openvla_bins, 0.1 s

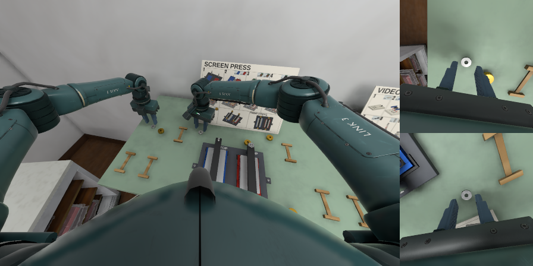R 5 -28 646, 0 64 77, -89 -35 29, 35. L -246 -60 673, 0 65 76, 98 16 -14, 35. Base. Head 0 50. Camera 520, 0 -64 -77

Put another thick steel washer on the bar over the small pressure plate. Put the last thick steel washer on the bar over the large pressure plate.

128 129 129 128 128 128 80 128 129 129 128 128 128 80 128 128 128 128 128
